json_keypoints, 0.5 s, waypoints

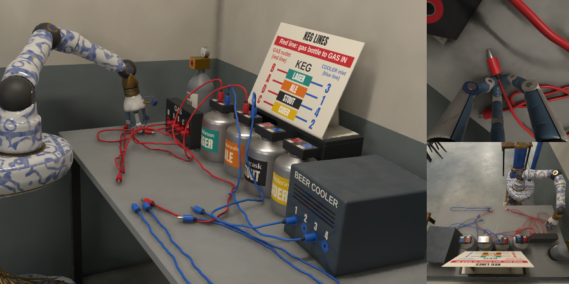R 564 273 775, 21 -6 -98, -96 -22 -19, 3, tips 0 -7 148, 12 6 146, -8 3 146. Base. Camera -202 -1684 1478, 46 82 -33, 88 -47 6
{"arm": {"points": [539.2, 280.3, 892.2, 575.0, 275.2, 777.2, 552.8, 270.2, 772.8], "thumb": [0.0, -7.1, 147.9], "index": [11.6, 6.5, 146.4], "middle": [-7.8, 2.9, 145.6]}, "base": [0.0, 0.0, 0.000]}

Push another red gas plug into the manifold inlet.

{"arm": {"points": [541.1, 278.6, 906.0, 575.4, 273.3, 790.7, 556.2, 269.0, 786.9], "thumb": [0.0, 4.4, 141.4], "index": [-2.0, -1.5, 139.8], "middle": [3.4, -2.1, 139.9]}, "base": [-0.1, 0.0, 0.000]}
